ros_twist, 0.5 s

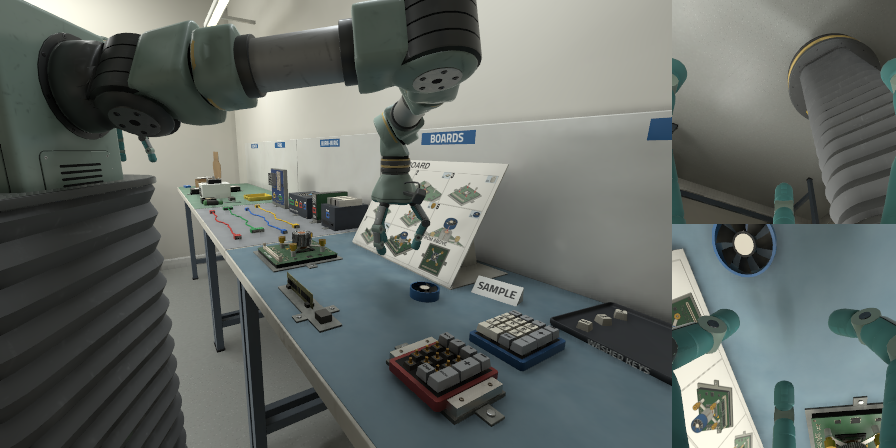R 272 -589 102, 3 -2 -100, 17 99 -1, 74, tips 0 -45 147, 39 22 146, -39 22 146. L 443 90 283, 0 0 -100, 0 -100 0, 142, tips 0 82 147, 71 -41 147, -71 -41 147. Base. Camera -410 -476 300, 97 2 -22, 1 -100 -1

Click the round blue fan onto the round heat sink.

right_twist: {linear: {x: -0.049, y: -0.069, z: -0.058}, angular: {x: 0.02, y: 0.03, z: -0.11}}
right_gripper: {position: 0.074}
right_thumb: {thumb_x: 0.000, thumb_y: 0.000, thumb_z: 0.000}
right_index: {index_x: 0.000, index_y: 0.000, index_z: 0.000}
right_middle: {middle_x: 0.000, middle_y: 0.000, middle_z: 0.000}
left_twist: {linear: {x: 0.000, y: 0.000, z: 0.000}, angular: {x: 0.00, y: 0.00, z: 0.00}}
left_gripper: {position: 0.142}
left_thumb: {thumb_x: 0.000, thumb_y: 0.000, thumb_z: 0.000}
left_index: {index_x: 0.000, index_y: 0.000, index_z: 0.000}
left_middle: {middle_x: 0.000, middle_y: 0.000, middle_z: 0.000}
cmd_vel: {linear: {x: 0.000, y: 0.000}, angular: {z: 0.000}}
